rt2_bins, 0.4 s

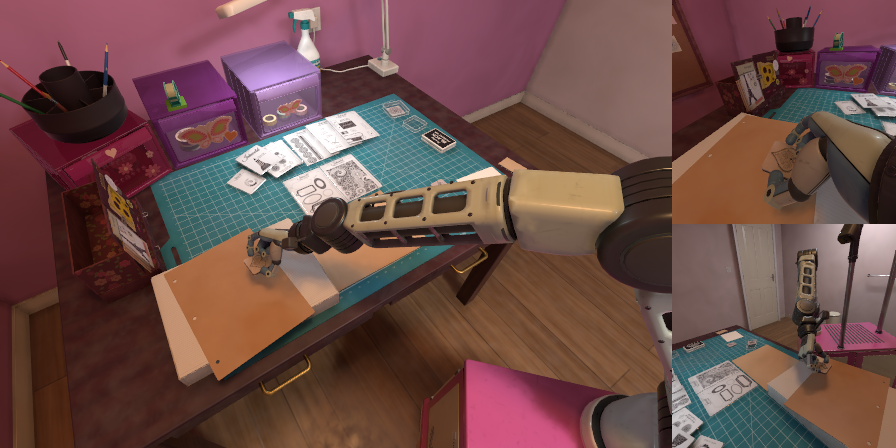R 372 755 860, -54 43 -72, 63 78 0, 25, tips 13 14 90, 13 66 92, 5 37 55, -8 35 49, -18 34 45. Camera 50 507 1454, 61 14 -78, 23 -97 0

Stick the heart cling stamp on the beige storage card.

0 99 152 107 117 116 129 222 128 128 128 128 128 128 128 128 128 128 128 128 128 128 128
